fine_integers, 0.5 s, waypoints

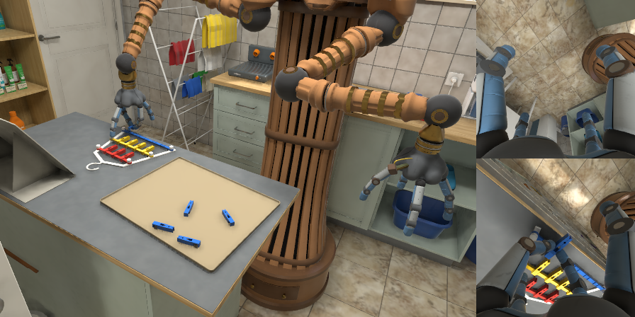R 274 -727 45, 0 0 -100, 25 97 0, 8, tips 0 -14 178, 115 0 177, 0 13 178, -116 0 177. L 580 376 150, 0 0 -100, 0 -100 0, 195, tips 0 110 179, 110 0 179, 0 -110 179, -110 0 179. Base. Camera 1440 141 704, -83 -25 -50, -32 94 6
27422,-72695,4516,-3880,-31147,-23,798,0,-1449,17782,11548,6,17675,26,1309,17778,-11594,14,17715,57969,37647,14987,-31414,2,32,19540,0,10976,17882,10982,0,17879,0,-10983,17879,-10982,1,17879,0,0,0

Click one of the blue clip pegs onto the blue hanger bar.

27485,-72785,3817,-3890,-31124,56,0,0,-30,16932,11556,6,17669,41,-754,16432,-11619,14,17708,57969,37653,14983,-31421,0,28,19540,0,10978,17881,10986,0,17877,-1,-10987,17877,-10984,1,17878,-1,-12,0
